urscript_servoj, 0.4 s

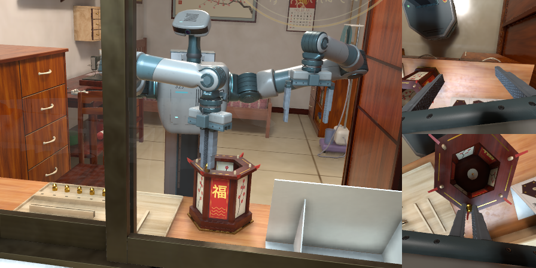R joints 109 8 -102 76 -70 86 -73, 651 31 219, 0 0 -100, 66 75 0, 14. L joints 132 64 -105 115 -64 103 -128, 464 379 321, 0 0 -100, 0 100 0, 128. Torso joints 641. Base. Camera 1818 -69 655, -96 6 -28, 5 100 4
servoj([1.9045, 0.1325, -1.7759, 1.3191, -1.2130, 1.5029, -1.2826]) # right
rq_move(227) # right
servoj([2.3043, 1.1251, -1.8366, 2.0150, -1.1184, 1.7999, -2.2415]) # left
rq_move(0) # left
set_torso([0.641])
set_base([0.000, 0.000, 0.0000])

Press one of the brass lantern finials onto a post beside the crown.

servoj([1.9080, 0.1325, -1.7741, 1.3190, -1.2108, 1.5074, -1.2829]) # right
rq_move(254) # right
servoj([2.3058, 1.1264, -1.8359, 2.0173, -1.1177, 1.8004, -2.2400]) # left
set_base([0.000, 0.000, -0.0003])
